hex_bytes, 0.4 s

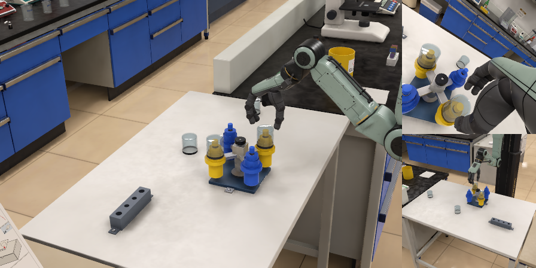R 170 746 1509, 0 100 0, -78 0 63, 60, tips 19 15 149, 31 95 150, 8 95 150, -13 50 70. Base. Camera 1755, -1 46 89, 100 3 0

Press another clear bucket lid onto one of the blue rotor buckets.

5E49B071F7F28028435A97FF7E980080782F80180081E8008017F3840800800800
